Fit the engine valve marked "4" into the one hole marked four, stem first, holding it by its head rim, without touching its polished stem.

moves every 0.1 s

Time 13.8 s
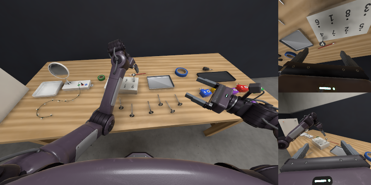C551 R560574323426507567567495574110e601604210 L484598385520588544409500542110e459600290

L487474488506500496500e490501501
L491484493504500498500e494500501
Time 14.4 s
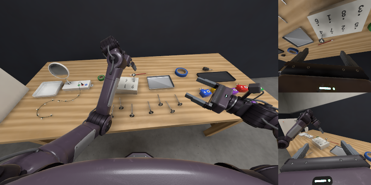C551 R560574323426507567567495574110e601604210 L481592382523585548409500542110e456600290

hold
hold
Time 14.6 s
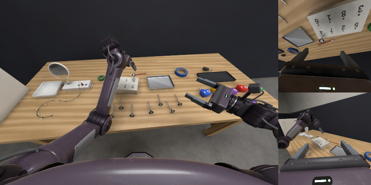C551 R560574323426507567567495574110e601604210 L481592382523585548409500542110e456600290

hold
hold
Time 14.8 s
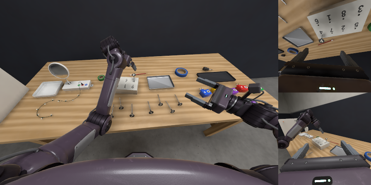C551 R560574323426507567567495574110e601604210 L481592382523585548409500542110e456600290

hold
hold
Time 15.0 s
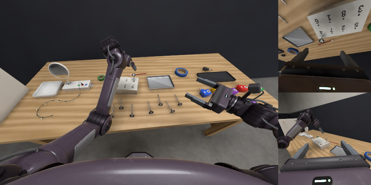C551 R560574323426507567567495574110e601604210 L481592382523585548409500542110e456600290

done
